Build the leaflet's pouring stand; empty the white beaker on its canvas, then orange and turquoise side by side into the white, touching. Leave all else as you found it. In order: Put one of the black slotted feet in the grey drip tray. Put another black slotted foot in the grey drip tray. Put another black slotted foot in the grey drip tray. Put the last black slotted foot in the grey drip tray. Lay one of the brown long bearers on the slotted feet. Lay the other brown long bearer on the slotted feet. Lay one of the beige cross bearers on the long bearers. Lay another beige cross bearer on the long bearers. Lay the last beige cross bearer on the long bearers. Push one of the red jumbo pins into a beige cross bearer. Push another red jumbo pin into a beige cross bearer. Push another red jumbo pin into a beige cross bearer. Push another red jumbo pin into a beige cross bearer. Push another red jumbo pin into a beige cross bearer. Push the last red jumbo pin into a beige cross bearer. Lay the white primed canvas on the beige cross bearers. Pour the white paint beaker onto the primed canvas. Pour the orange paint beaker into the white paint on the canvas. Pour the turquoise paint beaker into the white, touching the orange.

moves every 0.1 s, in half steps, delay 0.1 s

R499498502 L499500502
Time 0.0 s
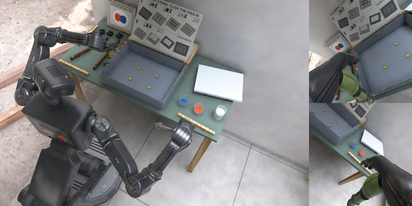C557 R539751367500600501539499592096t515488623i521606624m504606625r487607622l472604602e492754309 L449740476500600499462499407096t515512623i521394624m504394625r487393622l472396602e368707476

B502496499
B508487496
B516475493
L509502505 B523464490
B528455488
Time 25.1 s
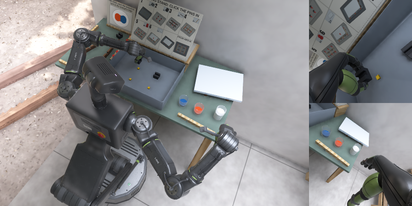C557 R585751363500600501546499589096t515488623i521606624m504606625r487607622l472604602e534754308 L482783513478597511455499411029t515477624i523432625m505432625r490457556l478458551e406730502

L500520500t504460483
Lt504461484i498521493m501518492
Lt504462485i498520494
Lt504463486m500517493
L499500502t504464486i498519494
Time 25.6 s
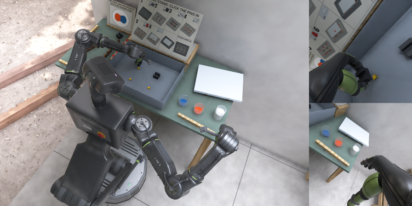C557 R585751363500600501546499589096t515488623i521606624m504606625r487607622l472604602e534754308 L482786513478597511455500411030t515477624i523432626m506432625r490457556l478458551e407731502

L499510502t503465487i498518494m499516493
L497522501499502497500t503466488m500516494
L497532501t503467488i499517495
L497536501500500496500
L497532501
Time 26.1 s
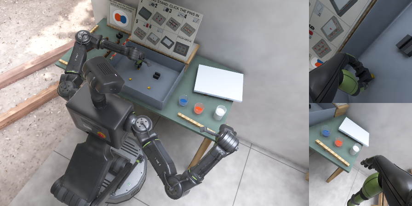C557 R585751363500600501546499589096t515488623i521606624m504606625r487607622l472604602e534754308 L482792513480597511454500411030t515477624i525432626m507432626r490457556l478458551e406735503

L499524502t503468489m499516494
L499518502
L499516502t503469490i497515495m498515494
L499514502t503470490
L498516499
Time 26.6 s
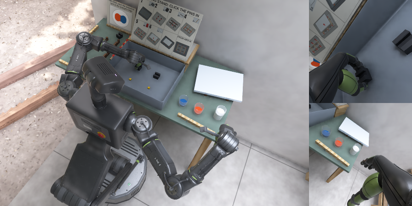C557 R585751363500600501546499589096t515488623i521606624m504606625r487607622l472604602e534754308 L482797513481598511454501411030t515477624i524432626m506432626r490457556l478458551e406738504

L498510499t504465487i498518494m500517493
Lt505460483i497522493m500520491
Lt506457481i497523492m500521490
hold
L499500502500500500500
hold
hold
hold
L499500502
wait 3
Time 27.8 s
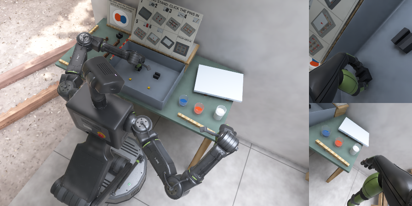C557 R585751363500600501546499589096t515488623i521606624m504606625r487607622l472604602e534754308 L482798513481597511454501411030t515477624i525432626m506432625r490457556l478458551e407739504

Lt505459483i498521493m498520492
Lt502479494i499511497m499510496
Lt500501500i499500500m501500500
Lt500502500i499498500m501498500
Lt500504500i500496500m500496500
Lt500507500i500492500m500492500r500501502l500501501
Lt500505500r500503503l500501503
Lt500502500i500497500m500497500r500502506l501503504
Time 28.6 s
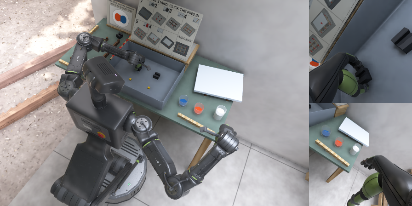C557 R585751363500600501546499589096t515488623i521606624m504606625r487607622l472604602e534754308 L482798513481597511454501411045t515484624i524424626m507424625r490459558l478459552e407739504

Lt500499500r500501504l501501505
L497490501t500498500m499501500r500500503
L498478499t500501500i500499500m499499500r500500502l500500502
L498456499498496499500t500505500i500495500m500495500r500500502l500500502
L499436502498490496500m500495500r500500502
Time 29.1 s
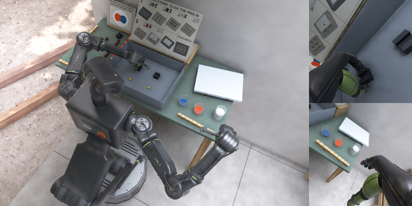C557 R585751363500600501546499589096t515488623i521606624m504606625r487607622l472604602e534754308 L482793513481598510455501411048t515485624i524422626m506422626r490460563l479461558e406737503

L498422503497484494500t500503500r500500502l500500502
L494418503497478494500r500500502e503458488
L482426515498474492500e493462489
L466436531499472490500e474474494
L444452548499470490500e454486499
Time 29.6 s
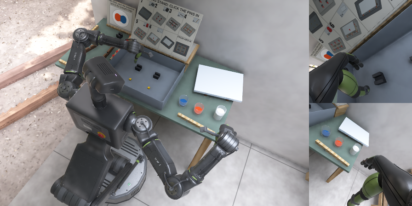C557 R585751362500600501546499589096t515488623i521606624m504606625r487607622l472604602e534754308 L478774516486599505475502403054t515488624i524419626m506418626r490460566l478461559e403728501

L429466563500468488500e442494501
L420480569500468488500
L418490573499468490500
L419496575499470490500
L421500579500470488500
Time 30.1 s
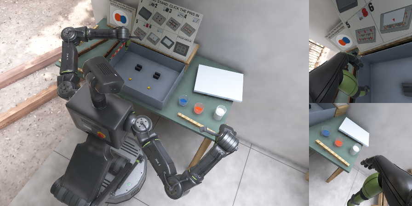C557 R585751363500600501546499589096t515488623i521606624m504606625r487607622l472604602e534754308 L458769533496600502504502400054t515488624i524419626m506418626r490460566l478461559e386730501

L428500583502470489500e456510495
L436500590503470490500
L447498594503468490500
L456500599502468489500
L470500603504470489500
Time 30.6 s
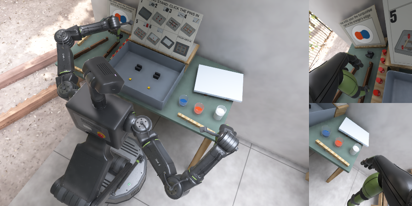C557 R585751362500600501546499589096t515488623i521606624m504606625r487607622l472604602e534754308 L443769557505600503533501405054t515488624i524419626m506418626r490460566l478461559e380733501

L482500605506470490500
L491502606505470491500e567500509
L499504604505470491500
L504508593508472491500
L505518575508474491500
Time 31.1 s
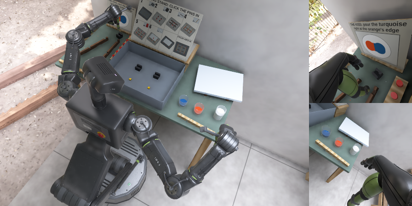C557 R585751363500600501546499589096t515488623i521606624m504606625r487607622l472604602e534754308 L440770585512599509557500418054t515488624i524419626m506418626r490460566l478461559e399735504

L502522559507476492500
L505530535506478494500
L506540513506482494500
L506552497505484496500
L505556487505484496500
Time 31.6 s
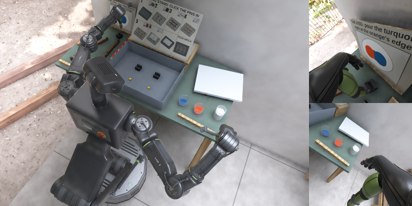C557 R586751363500600501546499589096t515488623i521606624m504606625r487607622l472604602e534754308 L441779593515598516572500431054t515488624i524419626m506418626r490460566l478461559e411742504

L504548489
L501534494501496498500
L499518497
hold
hold
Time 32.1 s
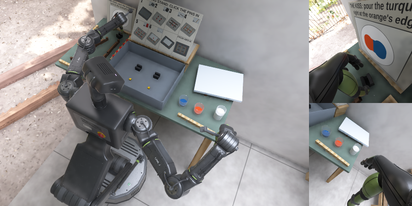C557 R585751363500600501546499589096t515488623i521606624m504606625r487607622l472604602e534754308 L442787591516597518576500435054t515488624i524419626m506418626r490460566l478461559e407745505

hold
L498512499
L497528498
L495542497
L494546499e489514503
L498542499
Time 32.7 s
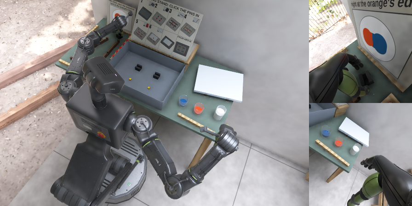C557 R585751363500600501546499589096t515488623i521606624m504606625r487607622l472604602e534754308 L441796591516597518576500434054t515488624i524419626m506418626r490460566l478461559e405749505

L498530499
L500516500
hold
hold
Lt500494500i500506500m500506500
Lt500488500i500512500m500512500
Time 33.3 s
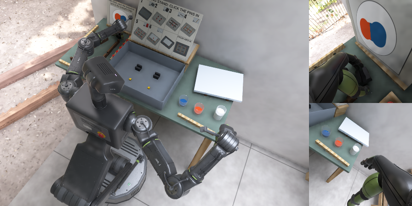C557 R585751363500600501546499589096t515488623i521606624m504606625r487607622l472604602e534754308 L442800591516597518576500434054t515488624i524419626m506419626r490460566l478461559e405750505

Lt500488500i500512500m500512500
Lt500489500i500508500m500511500
Lt500502500i500502500m500503500
Lt502478493i498513496m499511495r500500499l501500499
Lt505455479i497524491m499521489r500500497l501500497
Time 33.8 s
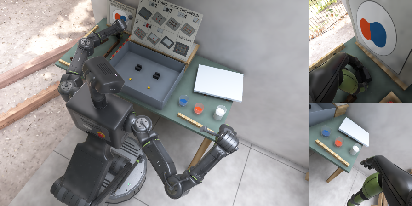C557 R585751363500600501546499589096t515488623i521606624m504606625r487607622l472604602e534754308 L441800590515597518576500435033t515479625i524431626m506431626r490460566l478461559e405750505

Lt509442464i496531486m499528484
L497498501r500500497l501500497
L497484501500502500500t509443464i495533486m499530485r500500497
L497466501500504500500t508445467i496531487m501528486r500500497l500500498
L497450501500512500500t506450473i496528489m500525489r500500497l500500498
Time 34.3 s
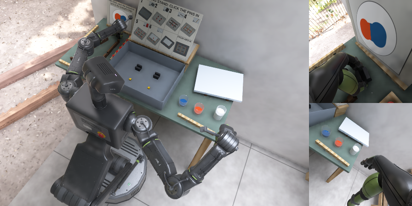C557 R585751363500600501546499589096t515488623i521606624m504606625r487607622l472604602e534754308 L441798591516597518575500434029t515476624i525432625m506432625r490460561l479461555e404749505

L497436501500520500500t505456479i497525491m500522491r500500497l500500498
L497422501500528500500t503463485i498521493m503518493l500499498
L499410502500534500500t502468489i495517495m503516494r500499498l500499498
L497406501500536500500t502473491i497515496m501514495e472456493
L498406499498538499500t501475492i498514496m499512495l500499499
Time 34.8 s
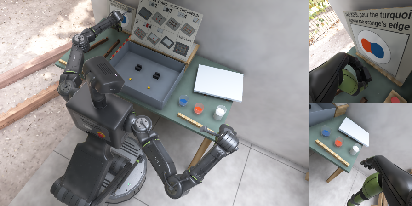C557 R585751363500600501546499589096t515488623i521606624m504606625r487607622l472604602e534754308 L442778591519597514557501418030t515477624i524432625m507431626r491460558l479460552e397739505

L502414492498538499500t501476493i498513497m499512496r499499499
L506424482501538498500t502472491i498514496m500513495l500499499
L512436472501538498500t504462485i497520493m500519492r500499499
L516446465500538500500t505459482i497522492m499520491r500498499
L521456457500538500500t505456480i497523491m499522490
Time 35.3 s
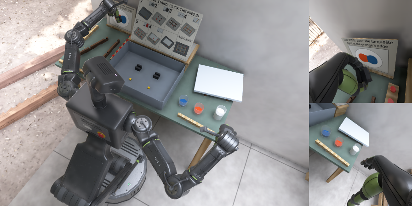C557 R585751363500600501546499589096t515488623i521606624m504606625r487607622l472604602e534754308 L444757585524597506525500403030t514477624i523432626m507431625r490458556l478459551e391733503

L526466448500538500500t505455479m499522490
L528474440498538499500i497524491e467488492
L531478435498538499500t506457481i497522492m498521491
L535486428500538500500t506461484i498520493m498520492
L538492423500538500500t505464486i498518494m499518493
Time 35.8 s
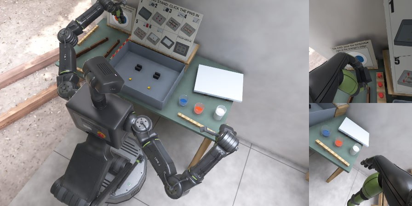C557 R585751363500600501546499589096t515488623i521606624m504606625r487607622l472604602e534754308 L452749569524597498490501401029t514476624i523433625m506431625r490457556l478459551e382731501

L540498419497538501500t505466488i498517495m499517494
L541500418497538501500t504468489i498516495m500516494
L541500418498538499500t504469489m499515494
L541500418498538499500t503470490i498515495
L542500416498538499500e500500500
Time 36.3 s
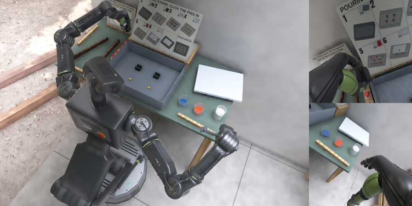C557 R585751363500600501546499589096t515488623i521606624m504606625r487607622l472604602e534754308 L463749547522597490456500410030t515477624i524432626m506431626r490457556l478459551e379733501

L542500416498538499500t504468489i498517495m500516494e504496500
L542500416498538499500t504465487i498518494m500517493
L542500416498538499500t505460483i498521493m500520491
L541500418500538500500
L541500418500538500500t504459483
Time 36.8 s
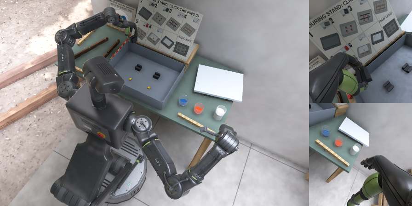C557 R585751363500600501546499589096t515488623i521606624m504606625r487607622l472604602e534754308 L476749521516597482425501434030t515477624i524432625m506432625r490457556l478459551e382733502

L542500416497538501500t504460483
L544500417497538501500e535496504
L544500417498538499500t504462485i497519494m499519492e540494503
L541502418498538499500t504464486i497518494m499518493e545498503
L539506421500538500500t504465487m499517493e545504503
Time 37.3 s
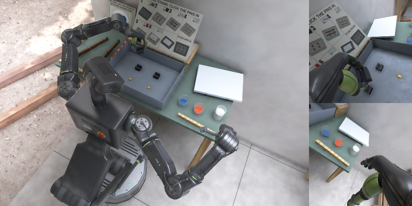C557 R585751363500600501546499589096t515488623i521606624m504606625r487607622l472604602e534754308 L487749500510597477408500461030t514477624i525433625m506432625r490457556l478459551e392733503

L537508424500538500500t504466488i497517495e552506503
L534516430498538499500t504467488m499516494e552512503
L533522436498538499500e550516502
L529530443498538499500e546520501
L525540450500538500500
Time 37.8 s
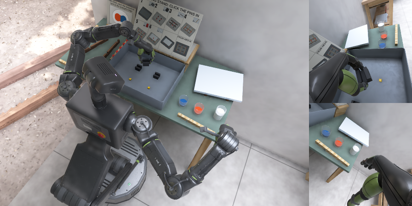C557 R585751363500600501546499589096t515488623i521606624m504606625r487607622l472604602e534754308 L497754479500597475400500499030t515477624i524432626m506431625r490457556l478459551e405736503

L519554463500538500500
L514566476498538499500
L506578490498536499500
L502586497500536500500
L499582502500532500500
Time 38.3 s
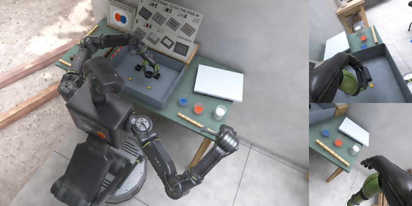C557 R585751363500600501546499589096t515488623i521606624m504606625r487607622l472604602e534754308 L500770473493597476405500530030t515477624i524432626m506431625r490457556l478459551e413750504

L499570502500526500500e513540498
L499552502500516500500
L499534502
L499518502500502500500
hold
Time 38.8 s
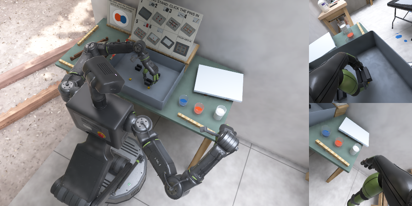C557 R585751363500600501546499589096t515488623i521606624m504606625r487607622l472604602e534754308 L500786473489597478411500545030t515477624i524432626m506431625r490457556l478459551e414757504

hold
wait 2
L499510502500498500500
L502522504501496498500
L503534506499496497500
L503536506499496497500
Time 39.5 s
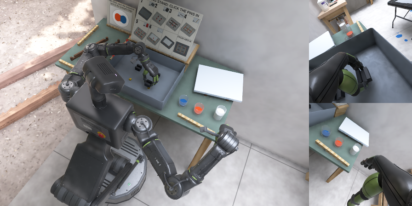C557 R585751363500600501546499589096t515488623i521606624m504606625r487607622l472604602e534754308 L501790473490597478410501544030t515477624i524432626m506431625r490457556l478459551e413760504

L502534504
L501526503
L499520502
L497516501
L498514499
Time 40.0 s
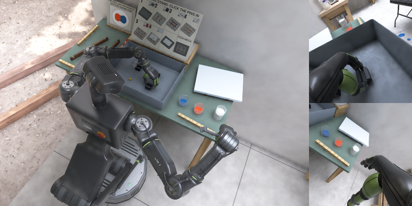C557 R585751363500600501546499589096t515488623i521606624m504606625r487607622l472604602e534754308 L501797474490597478410501543030t515477624i524432626m506431625r490457556l478459551e413764504

L498512499t503466487i498518494m500517493
L498508499
Lt503464486i497519494m500517493
Lt504461484i497520493m500518492
Lt504460483i497521493m500519492
L498506499500500500500t504459483m499519492e499492502
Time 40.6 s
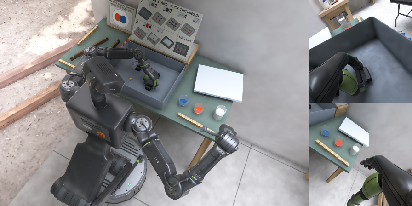C557 R585751363500600501546499589096t515488623i521606624m504606625r487607622l472604602e534754308 L502798474491597478410501543029t515477624i524433625m507432625r490457556l478459551e413765504

Le498478503
Le495466504
Lt504461485i498520494m499518493e498458503
L498506503t504463485i498519494
Lt503464486i498518494m500517493e497484501
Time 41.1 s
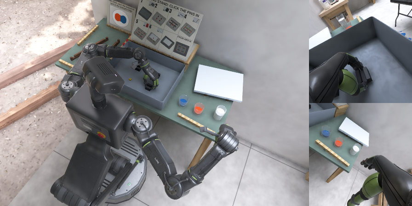C557 R585751363500600501546499589096t515488623i521606624m504606625r487607622l472604602e534754308 L502798473491597478410502543029t515477624i524433626m506432625r490457556l478459551e412757505

Lt503465487m500516494
Lt503466488i497517494
Lt503467488m498515494
Li497517495
L499500502500500500500
hold
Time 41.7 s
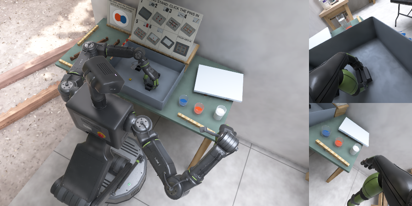C557 R585751362500600501546499589096t515488623i521606624m504606625r487607622l472604602e534754308 L502798473491597478410502543030t515477624i524432626m506432625r490457556l478459551e412756505

hold
hold
L499500502
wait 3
Lt502472491i498515496m500513495
Lt501488497i499506498m500506498
Lt500501500i500499500m500499500
Lt500503500i500497500m500497500
Lt500504500i500495500m500496500
Lt500506500i500492500m500492500r500501504l500500502
Lt500504500i500495500m500492500l500501503
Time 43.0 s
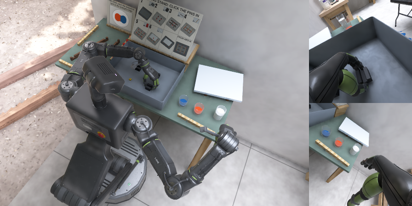C557 R585751363500600501546499589096t515488623i521606624m504606625r487607622l472604602e534754308 L502798474491597478410502543038t515481624i523428626m506429625r490457556l478459551e412756505

Lt500501500m500492500r500502507l501502506
L499498502t500499500
L497490501t500498500m501497500r500499503l500500503
L497478501500498500500t500504500i500495499m501496500r500500502l500500502
L497456501502492501500m500499500r500500502l500500502
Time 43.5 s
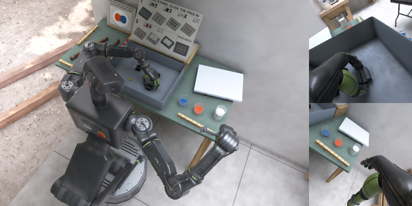C557 R585751363500600501546499589096t515488623i521606624m504606625r487607622l472604602e534754308 L501797473491597478410502543046t515483624i524424626m506419625r490458564l478460557e411755505

L499434502503486499500i500496500r500501502
L497422501503480499500
L495424501503476499500e483440497
L483432509505474499500
L467440518505470499500
